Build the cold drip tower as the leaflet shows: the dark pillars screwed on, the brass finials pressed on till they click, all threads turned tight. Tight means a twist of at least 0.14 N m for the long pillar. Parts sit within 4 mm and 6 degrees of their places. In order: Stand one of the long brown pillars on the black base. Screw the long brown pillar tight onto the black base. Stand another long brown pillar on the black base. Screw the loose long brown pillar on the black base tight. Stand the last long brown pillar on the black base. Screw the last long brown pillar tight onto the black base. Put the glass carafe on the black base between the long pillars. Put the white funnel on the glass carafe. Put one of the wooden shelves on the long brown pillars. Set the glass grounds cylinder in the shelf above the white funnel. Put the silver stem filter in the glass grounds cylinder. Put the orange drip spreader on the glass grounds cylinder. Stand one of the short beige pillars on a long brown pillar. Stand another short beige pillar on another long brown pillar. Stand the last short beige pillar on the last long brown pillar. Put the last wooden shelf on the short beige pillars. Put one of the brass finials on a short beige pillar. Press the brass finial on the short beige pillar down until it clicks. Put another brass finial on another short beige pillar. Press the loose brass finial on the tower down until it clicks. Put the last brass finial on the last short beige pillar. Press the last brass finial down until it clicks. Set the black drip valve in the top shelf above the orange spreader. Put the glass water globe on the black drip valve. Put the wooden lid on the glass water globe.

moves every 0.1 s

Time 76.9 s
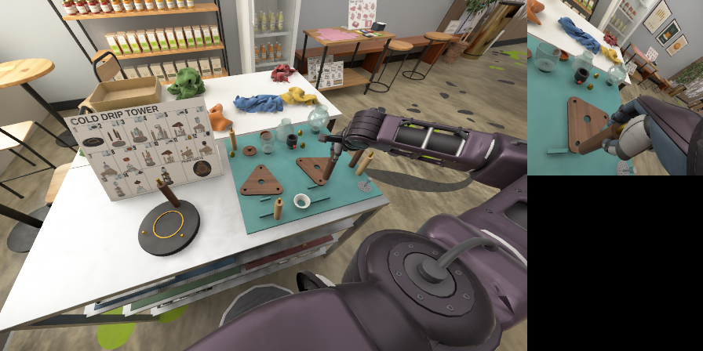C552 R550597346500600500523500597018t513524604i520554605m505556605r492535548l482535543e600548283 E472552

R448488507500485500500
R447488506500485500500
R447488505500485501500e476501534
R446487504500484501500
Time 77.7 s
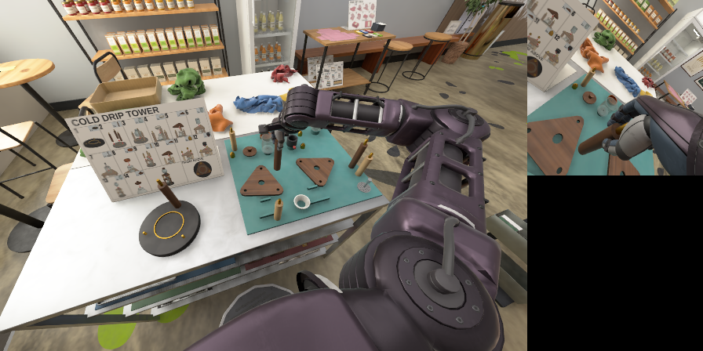C552 R505588348501600500476500597018t513524604i520554605m505556605r491535547l482535543e577549311 E472552

R447486493500484501500
R448487491500484500500
R449487489500484500500
R450487486501484501500e466464511
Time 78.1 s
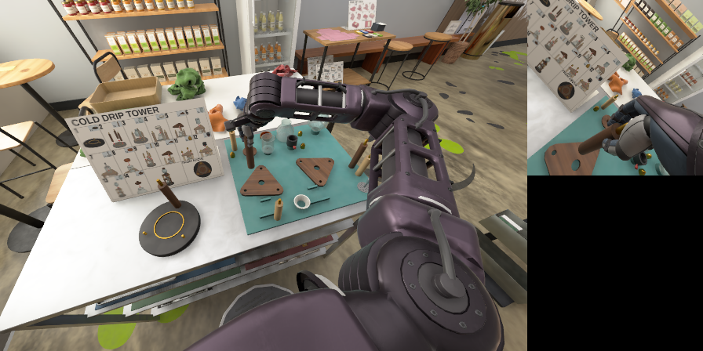C552 R483582345501600499454501589018t513524604i520554605m505556605r491535547l482535543e561548321 E472552

R450487483501484501500e466433502
R452485481500485500500
R453485479500485500500
R453487477500484501500
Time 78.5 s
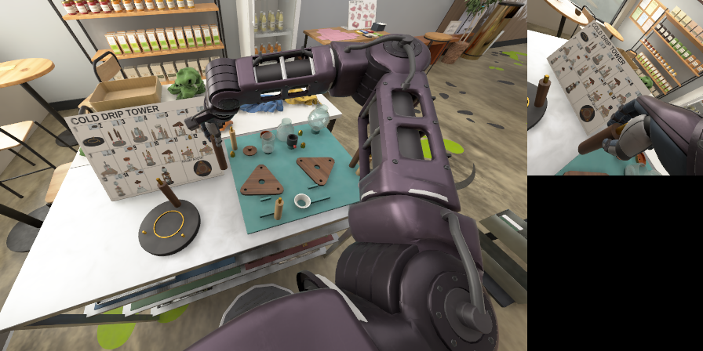C552 R462576337501600500434501575018t513524604i520554605m505556605r491535547l482535543e545528323 E472552

R454487476500484501500
R454487473500484501500t500513497i498492498m501493498r500501500l500501500e463490500
R454487471500484501500
R455487469500485500500
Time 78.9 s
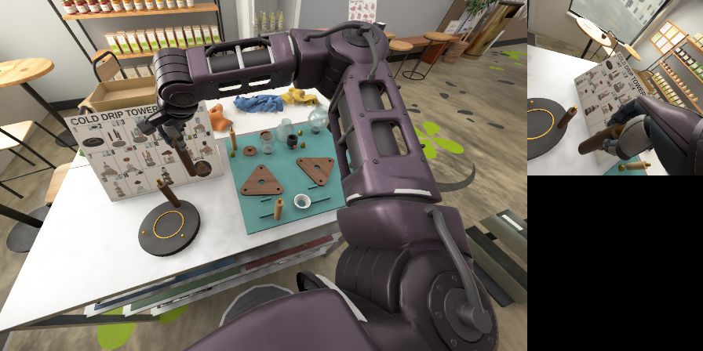C552 R442571326500600500418500557018t512524604i520554605m505555605r491536547l482535543e528524323 E472552

R458489469500485500500
R461493470500486501500
R465501472500487501500
R469516474500489500500t502514496i499493498
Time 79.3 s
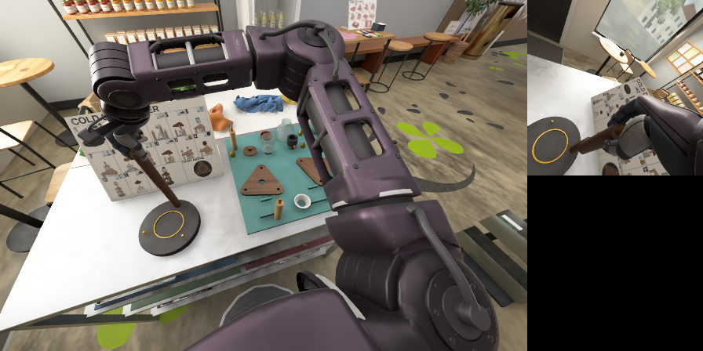C552 R425568313501600500408501538018t512524605i519554605m506555605r491536547l482536543e512525320 E472552

R471529476500490500500
R472537477500490501500
R473539477500490501500
R475538477500491501500
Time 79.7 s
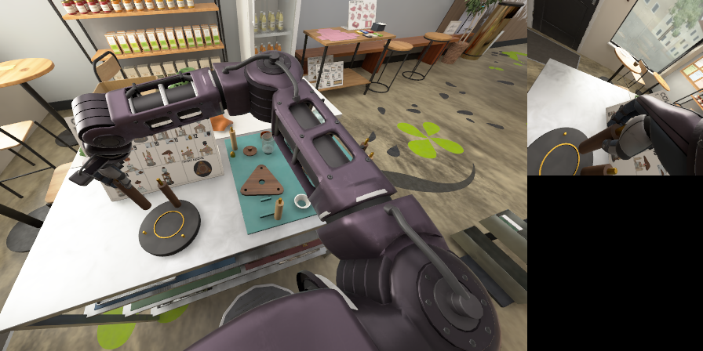C552 R413583303501600500403501524018t512524605i520554605m506555605r491536547l482536543e500534318 E472552

R477535479500492501500
R482528483500493500500
R487521487500495500500e486510493
R492513492501497501500e490506495
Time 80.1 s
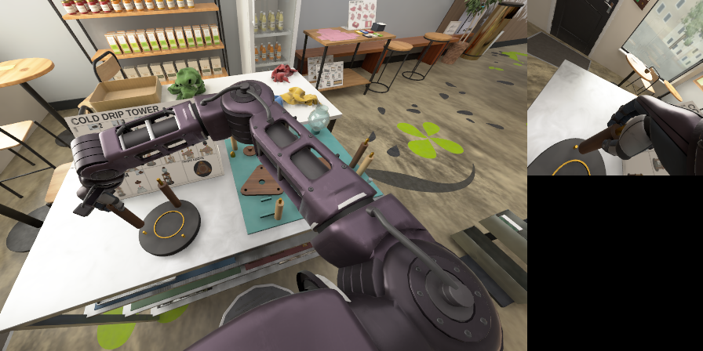C552 R405596296501600499401501513018t512524605i520554605m506555605r491536547l482536543e491542315 E472552

R496507495
hold
hold
R500499499
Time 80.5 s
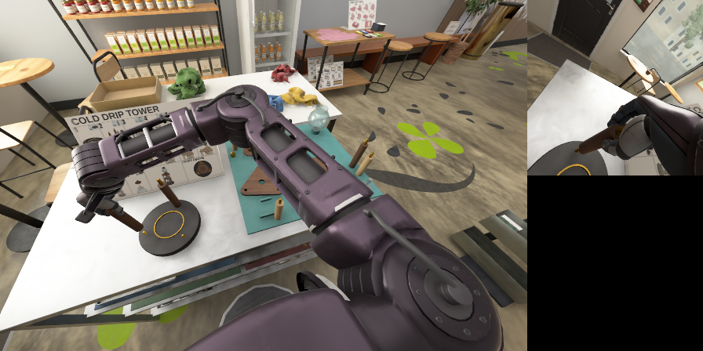C552 R403598295500600500401500512018t512524605i520554605m506555605r491536547l482536543e490543314 E472552

hold
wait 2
R501499498
hold
R501500498
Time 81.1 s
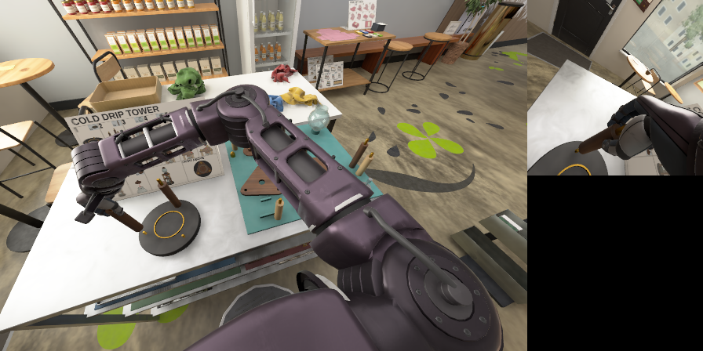C552 R403598295500600500401500512018t512524605i520554605m506555605r491536547l482536543e490543314 E472552

Rt503514496
hold
R500499499
hold
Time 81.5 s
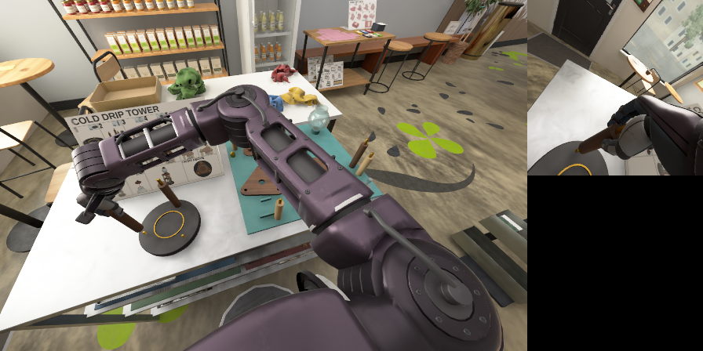C552 R404598295500600500401500512018t514524605i520554605m506555605r491536547l482536543e490543314 E472552

hold
hold
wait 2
Rt500514495m500494498
hold
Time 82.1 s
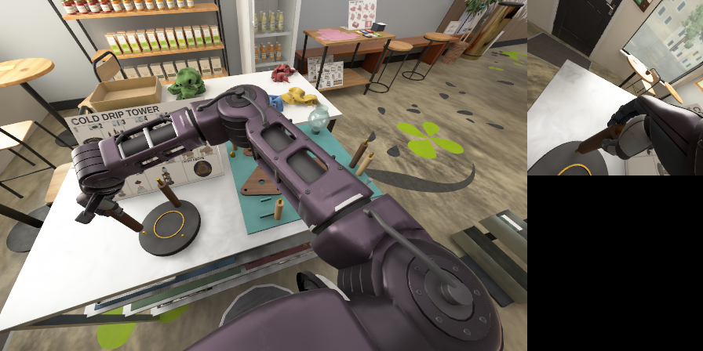C552 R404598295500600500401500512018t514524604i520554605m506555605r491536547l482536543e490543314 E472552

hold
R501505499499499499500
R501510498
R500512499499499499500
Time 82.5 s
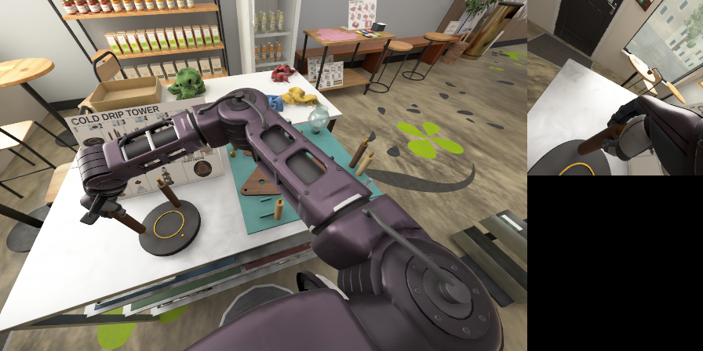C552 R404601295501600499401501511018t513524604i520554605m506555605r491536547l482536543e490545314 E472552

R500512499
R500511498
R500508498
R501507499
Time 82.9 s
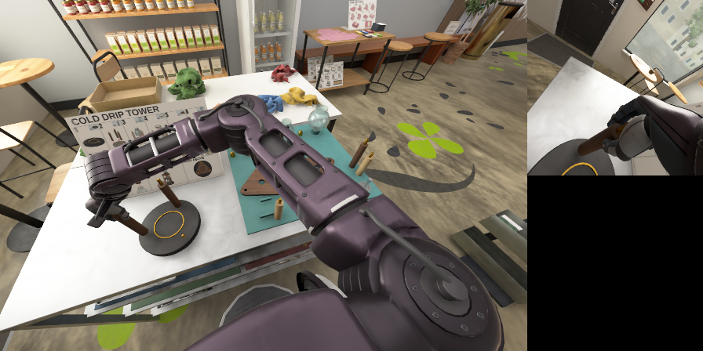C552 R403604295501600499401501511018t513524604i520554605m506555605r491536547l482536543e489548315 E472552

R501510499
hold
R499506500
hold
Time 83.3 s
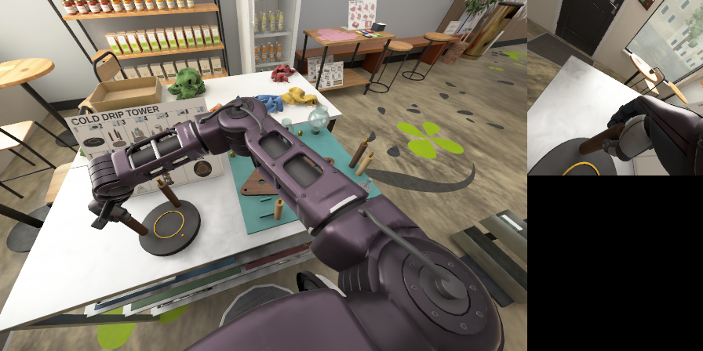C552 R404606295501600499401501511017t513524604i519552605m506556605r491536547l482536543e489549315 E472552

hold
R500500500
R500496500
R500492499
R500487499t501509498i499497499m499495498
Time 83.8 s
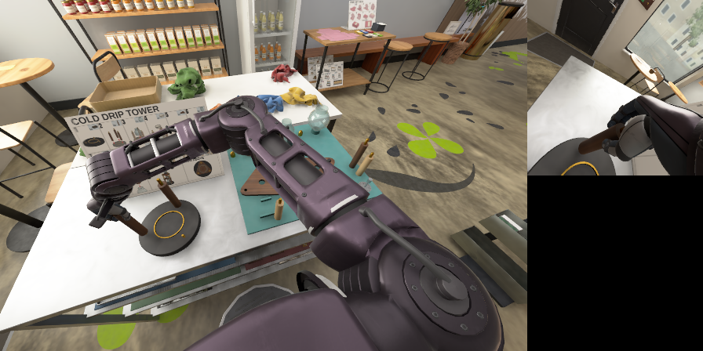C552 R404604295501600499401502511017t513524604i519552605m506556605r491536547l482536543e489548314 E472552

R500485499
R500485499
R500488499
R500492499e499492499
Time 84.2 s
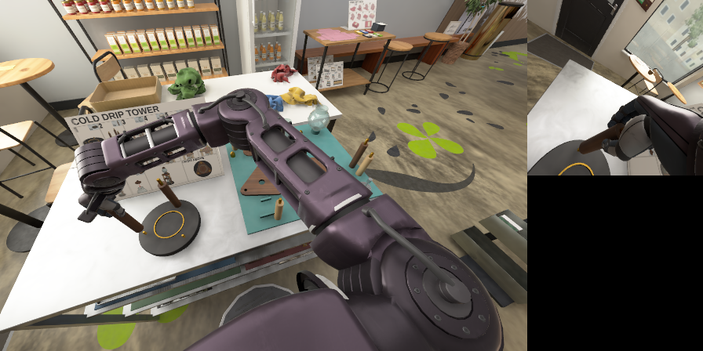C552 R404599295501600499401502511018t513524604i519553605m505556605r491536547l482536543e490545315 E472552

hold
hold
hold
hold
Rt499509498m500494498
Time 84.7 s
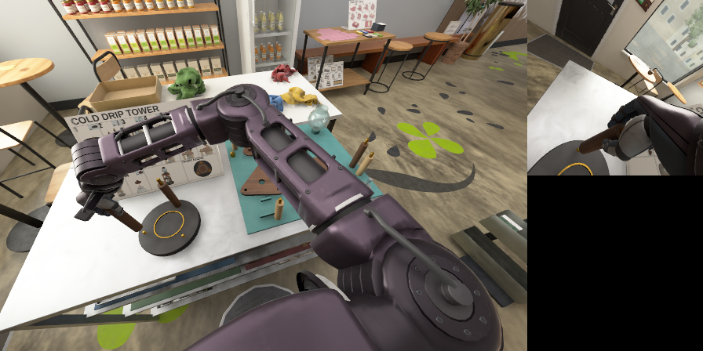C552 R404598295501600499401502511018t513524604i519553605m505556605r491536547l482536543e490543314 E472552

hold
hold
hold
R500505497502500500500
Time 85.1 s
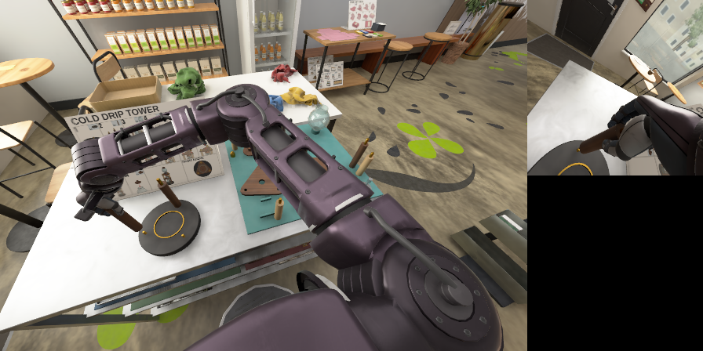C552 R404598295501600499401502511018t513523604i519553605m505556605r491536547l482536543e490543314 E472552

R500512496503500501500
R500516496
R500517498502500500500
R500514498501500500500
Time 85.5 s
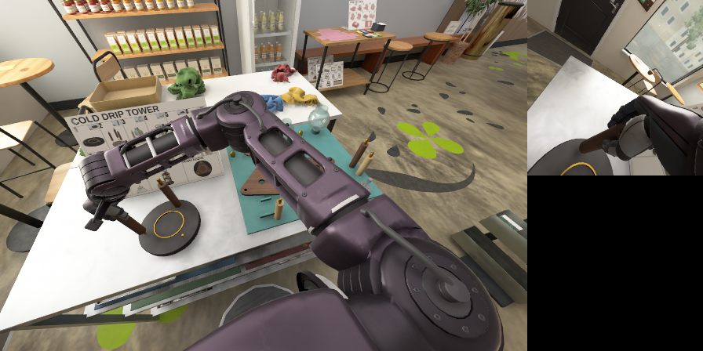C552 R404604294501600502401501511018t513523604i519553605m505556605r491536547l482536543e489547314 E472552

R500510498
R500508499
R501507499
R501504499
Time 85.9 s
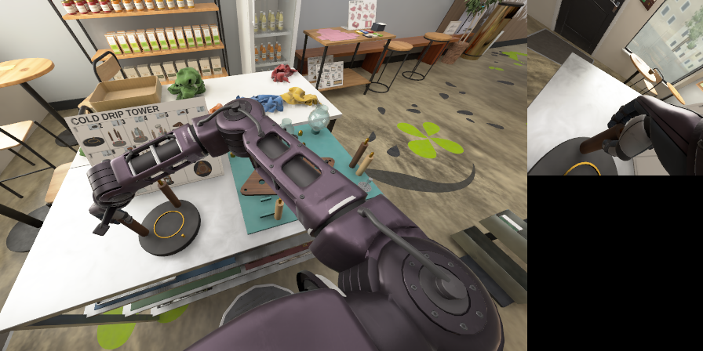C552 R404608294501600502401500511018t512523604i519553605m505556605r491536547l482536543e488549314 E472552

R500502499
Rt500511498
Rt500512497i500496499m500493498
Rt500514496i500495498m500492497
R500502500499500500500
R501502500498504500500
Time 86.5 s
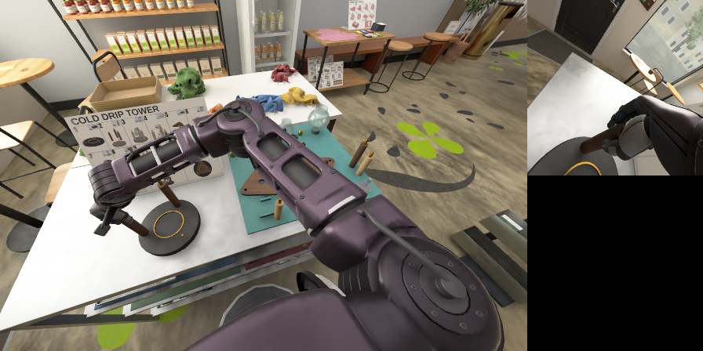C552 R404608294500600501401500511017t512524604i519552604m505555605r491536547l482536543e488550314 E472552

R501502500499523500500
R500502499500543500500
R500502499500554500500e480527483
R501502499500553500500t501509498i499496499m500493498e474517478
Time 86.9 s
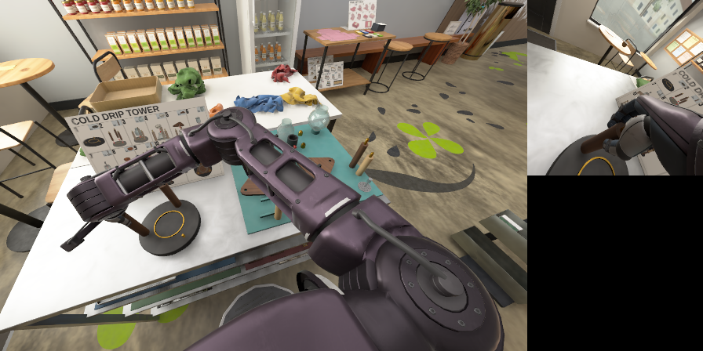C552 R404608294500600500420500560017t511525604i520553604m505557605r491536547l482536543e483555310 E472552

R502502500500533500500t501503499i500499499m500497499e479497483
R502501499501512500500t500498500i500501500m500501500
Rt500496500i500503500m500503500
Rt500494500i500504500m500504500
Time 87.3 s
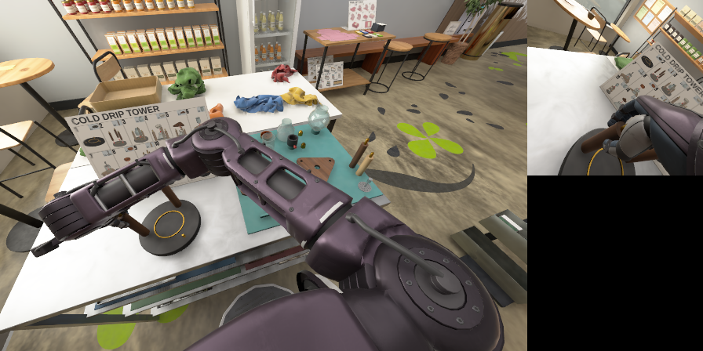C552 R404608294500600500441500581021t512523604i520555605m506559605r491536547l482536543e478554306 E472552

hold
Ri500502500
Rm500499500
hold
R500496500501501500500
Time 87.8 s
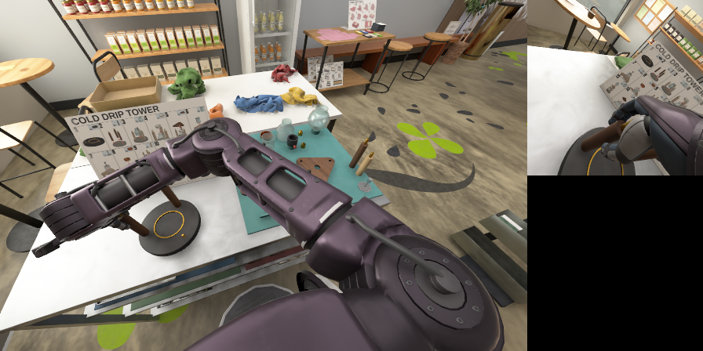C552 R404609294500600500441500581028t512519604i520559605m506561605r491536547l482536543e478554306 E472552

R500493501501498500500e500491501
R499495500500481500500r500499501l500499501e511494510
R500498500499462500500t501499500i500502500m500501500r500500503e525509520
R501499500499452500500r500500504l500499503e529519521
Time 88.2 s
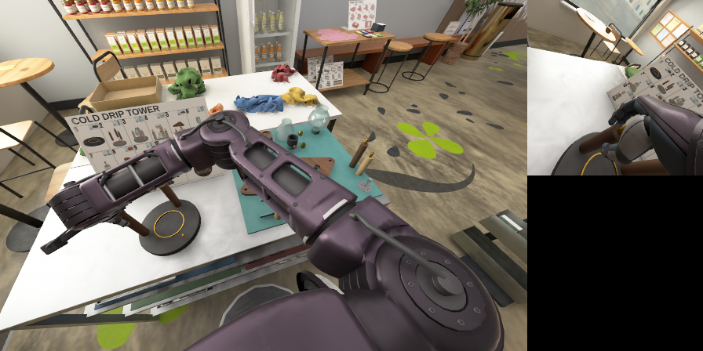C552 R404607294500600500421500561028t512519604i520559605m506561605r491535548l481535544e483553310 E472552

R501501500500450500500t501499501r500499503l501498505
R500500499500451500500i500501501r500497504l500499503
R500500499499453500500r500498503l500500502
R500499499499454501500r500499503l500500501
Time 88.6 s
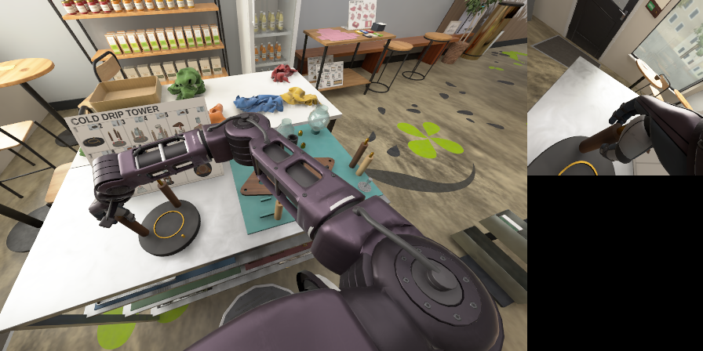C552 R404607294501600500400501493031t513517605i520561605m506562605r491533553l481533548e491557315 E472552

R500499499499455501500
R499500499500454500500l501500501
R499501499500452500500t500503500i500496500m500498500r500500501l501499502e473506480
R500500498499456500500t500506500i500494500m500495500e469495476
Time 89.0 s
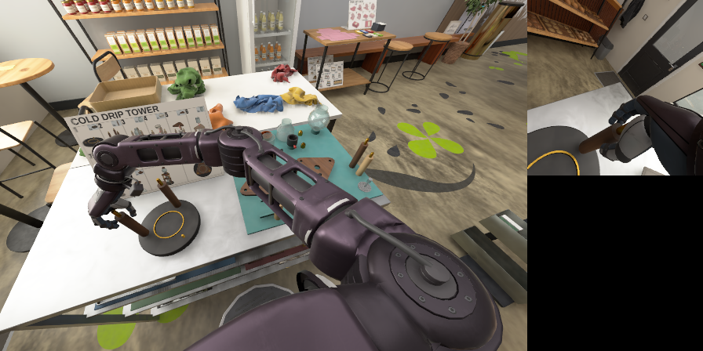C552 R404607295501600500427501431030t513518605i520560606m506561605r491533555l482533549e484561310 E472552

R500499498500463501500i500494500e468487475
R500499498501476501500t500506500i500495500m500495500
R499498499501490500500t500501500m500495500
R500500499501511499500t500506498i499497499m500499499
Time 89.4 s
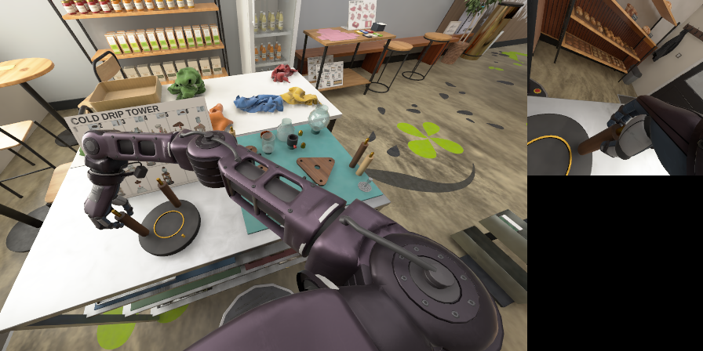C552 R404607294500600500458500409021t513521605i520554606m506555605r491533555l482532550e475558302 E472552

R500500500501531500500t500511496i499496498m499498498r500501498l500501498
R501500500501542501500t501517495i499493498m499496498r500500497l501500498e536498531
R500499499500544501500i499493498
R500498498500543501500i499491497m500494498r500500498l501500498
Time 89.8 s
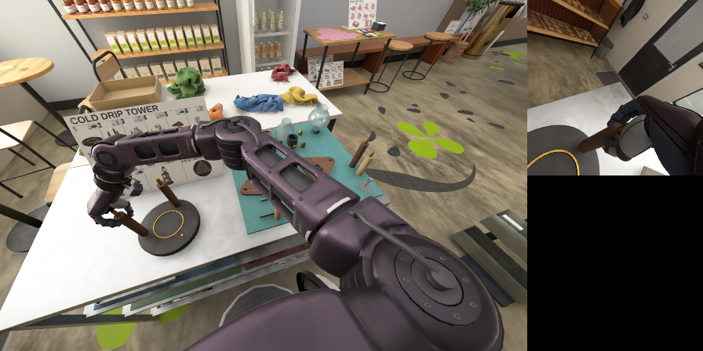C552 R404606295501600501417501445018t512523604i520554605m505555604r492533553l483533548e487555312 E472552

R500499498499543501500r500500498
R500499498499542501500r500500498l500500498
R500499498499544500500t504514496i498492498r500500498l500500498
R500499498500549500500
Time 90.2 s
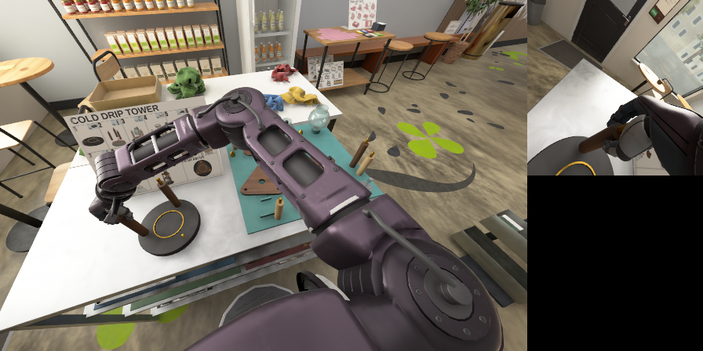C552 R404607294500600500400500505018t511523604i520553605m505555604r492533551l482533546e489544314 E472552

R500499498500553500500r500500498l500500498
R499498498500555500500
R500498498501549500500t503509498i499494498m500496499
R500498498501530500500t500502500i500499500m500499500r500500501l500500501
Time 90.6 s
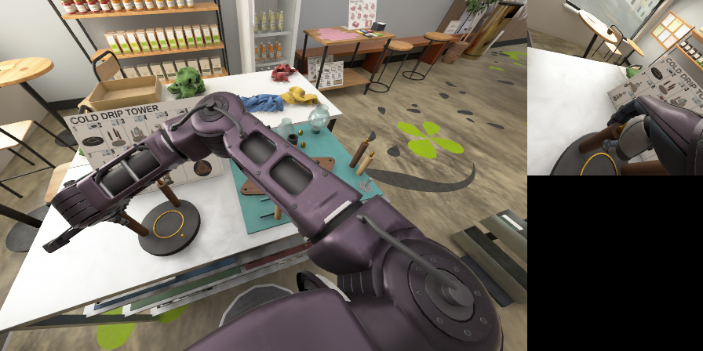C552 R404607294500600500431500572018t512524604i520554606m505555605r492533549l482533544e480544307 E472552

R500499498500506500500t500498500i500502500m500502500
R501499498500479499500t500497500i500504500m500503500
R501500499500460499500t501495500i500507500m500505500r500500501
R501500500500453499500i500506500m500505500r500500502l500500502
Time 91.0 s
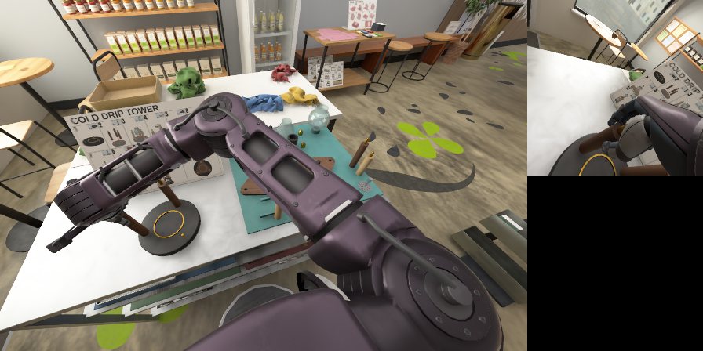C552 R404606294500600500416500555025t512521604i520558606m505559605r492533550l482533545e483544310 E472552

R501500500500452500500m500503500l500500503
R500499500499453500500m500501500
R500499500499454500500r500500502l500500502
R499499500499455500500e505548501
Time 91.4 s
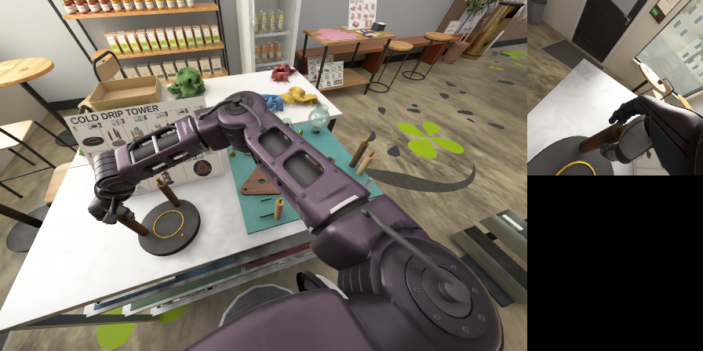C552 R404606294501600500401501487031t512518604i520562606m505562605r492533553l482533548e490547315 E472552

R499500500500456500500i500499500r500500502l501500501
R501503501499455500500l501500501e483524486
R500501498499453500500t500505500i500494500m500496500r500501502e473504479
R500499497500458500500i500494500m500495500l500500501e469494476
